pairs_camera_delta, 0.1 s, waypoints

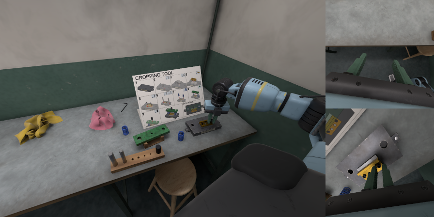R 266 68 684, 0 78 63, 99 7 -9, 14. L -469 283 287, -5 40 92, 99 -6 8, 68. Base. Head -32 39. Camera 547, 0 -78 -63

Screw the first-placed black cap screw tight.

R: position x=+3 y=+0 z=+0 rotation rx=-0.1 ry=-20.2 rz=-16.4 grip=-1 | L: position x=+1 y=+0 z=+0 | base forward=+0 left=+0 turn_left=+0.0 | head pan=+0.5 tilt=-0.1
